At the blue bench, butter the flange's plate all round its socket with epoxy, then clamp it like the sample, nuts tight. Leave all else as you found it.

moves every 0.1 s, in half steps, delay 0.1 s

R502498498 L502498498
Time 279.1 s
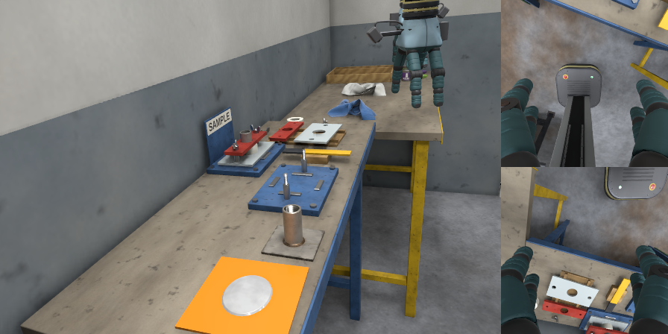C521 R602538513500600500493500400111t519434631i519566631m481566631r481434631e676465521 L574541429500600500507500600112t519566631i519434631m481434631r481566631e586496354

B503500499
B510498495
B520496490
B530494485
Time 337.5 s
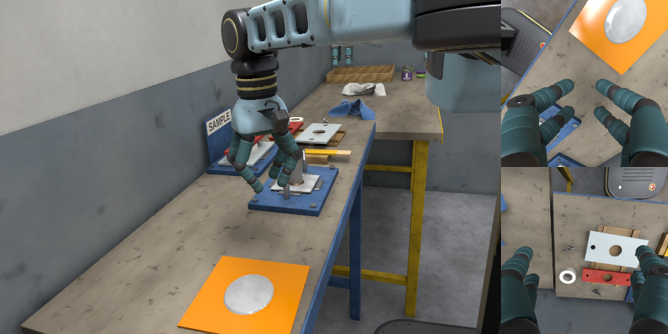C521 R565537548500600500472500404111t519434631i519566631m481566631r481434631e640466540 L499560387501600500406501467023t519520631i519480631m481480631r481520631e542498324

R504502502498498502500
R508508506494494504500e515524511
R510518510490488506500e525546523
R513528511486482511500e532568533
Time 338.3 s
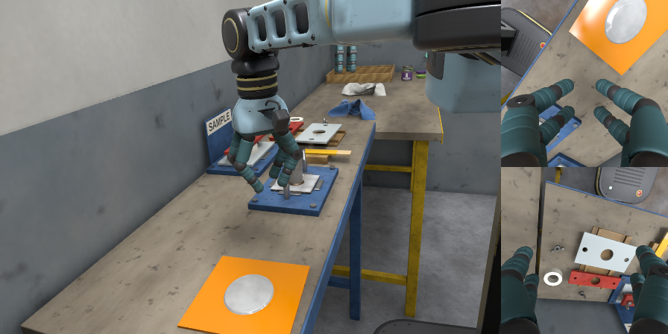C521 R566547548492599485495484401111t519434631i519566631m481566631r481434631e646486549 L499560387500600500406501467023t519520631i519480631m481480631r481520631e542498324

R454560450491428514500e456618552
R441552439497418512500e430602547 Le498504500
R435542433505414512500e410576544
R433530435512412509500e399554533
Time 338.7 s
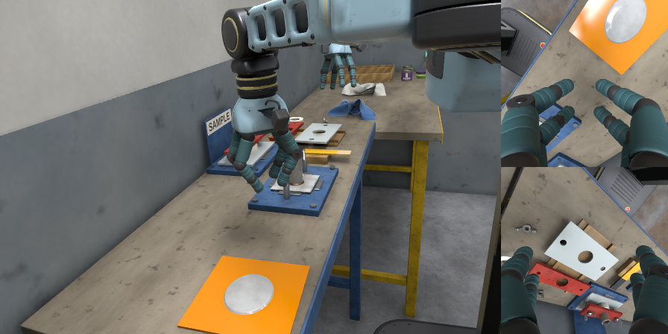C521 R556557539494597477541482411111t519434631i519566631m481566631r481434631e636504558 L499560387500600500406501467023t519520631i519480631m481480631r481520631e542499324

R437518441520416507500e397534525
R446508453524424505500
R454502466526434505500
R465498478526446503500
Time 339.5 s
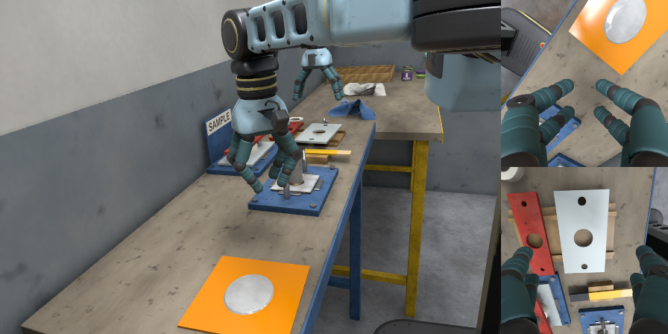C521 R542559529500600499590499456111t519434631i519566631m481566631r481434631e611509562 L499560387500600500406501467023t519520631i519480631m481480631r481520631e542498324

hold
hold
hold
R504514500t500502500i500498500m500498500r500502500
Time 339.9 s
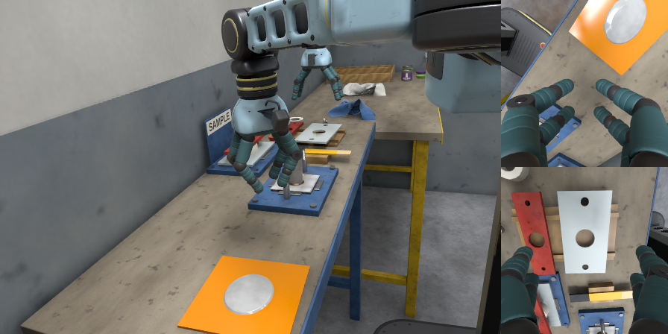C521 R542559529500600500589500455111t519434631i519566631m481566631r481434631e612505562 L499560386500600500406501467023t519520631i519480631m481480631r481520631e542498324

R504532500t500505501i500493502m500493502r500507502
R506554500t500502500i500498500m500498500r500502500
R504566500t500506502i500490503m500490503r500510503
R502562500500500500500t500499499i500502499m500502499r500498499
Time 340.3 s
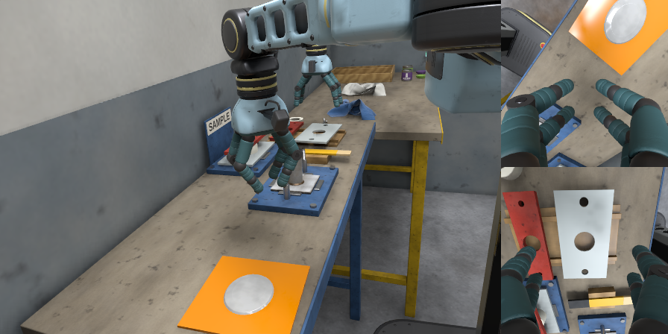C521 R543566529500600500589500455107t519438632i519561632m481561632r481439632e612507562 L499560386500600500406501467023t519520631i519480631m481480631r481520631e542498324

R502550498
R502528498t500497499
hold
hold
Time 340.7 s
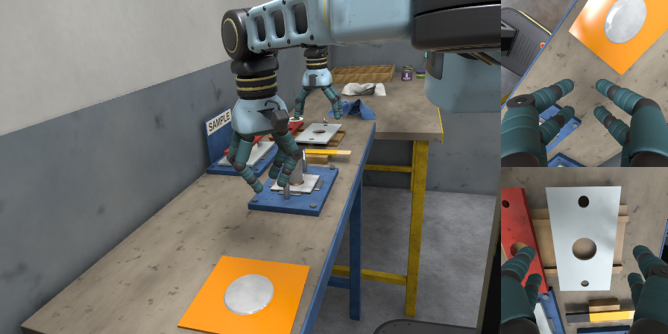C521 R543573529500600500589500455110t519437631i519563631m481563632r481437631e611508562 L499560387500600500406501467023t519520631i519480631m481480631r481520631e542498324

hold
hold
hold
hold
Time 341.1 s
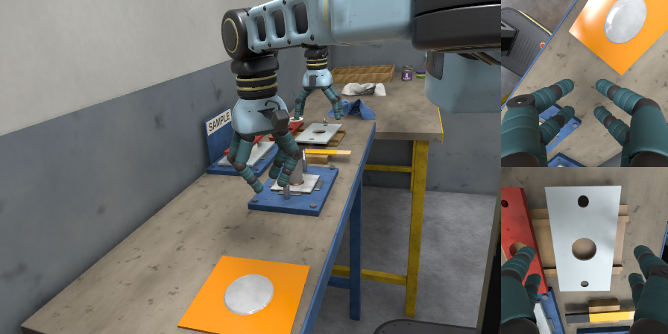C521 R543573529500600500589500455111t519436631i519563631m481563631r481437631e611508562 L499560387500600500406501467023t519520631i519480631m481480631r481520631e542498324

R504498500
hold
hold
hold
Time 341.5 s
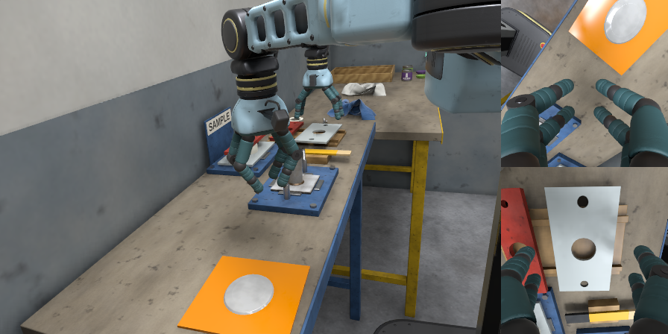C521 R543573529500600500589500455111t519436631i519563631m481563631r481437631e612508562 L499560387500600500406501467023t519520631i519480631m481480631r481520631e542498324

R500518498
R500538498
R500556498
R500560500
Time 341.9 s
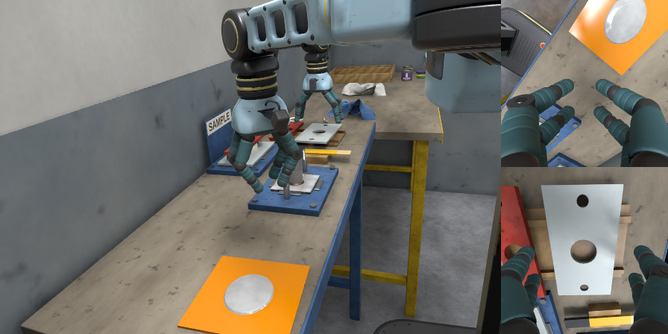C521 R543578529500600500589500455111t519436631i519563631m481563631r481437631e610509562 L499560386500600500406501467023t519520631i519480631m481480631r481520631e542498324

R500554500
R502544500
R502526500
hold
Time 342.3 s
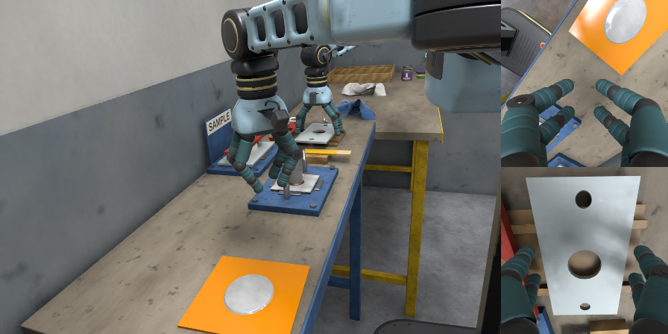C521 R542586529500600500589499455111t519436631i519564631m481563631r481436631e609511561 L499560387500600500406501467023t519520631i519480631m481480631r481520631e542498324

hold
Rt500505500i500494500m500494500r500506500
Rt500507501i500495501m500495501r500505501
Rt500512503i500480504m500480504r500520504
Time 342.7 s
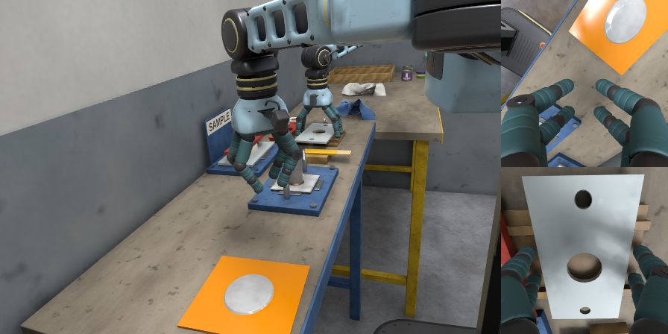C521 R542587529500600500589500455103t519441632i519560632m481560632r481440632e609511561 L499560387500600500406501467023t519520631i519480631m481480631r481520631e542498324

Rt500504500i500496500m500496500r500504500
Rt500498499i500502499m500502499r500498499
Rt500511501i500484502m500483502r500517502
Rt500524502i500463501m500462501r500538501
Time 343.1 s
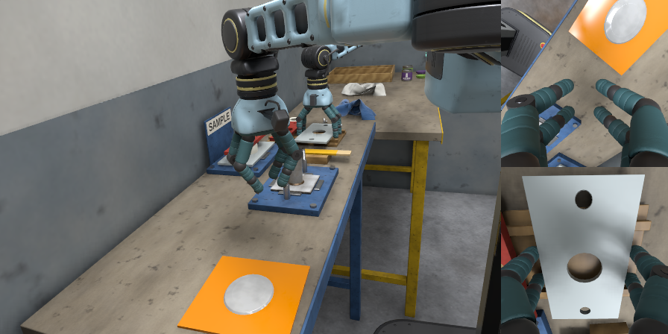C521 R542587529500600500589500455097t519443632i519557632m481557632r481443632e609511561 L499560387500600500406501467023t519520631i519480631m481480631r481520631e542498324

Rt500532500i500450496m500450496r500550496
Rt500531500
hold
hold
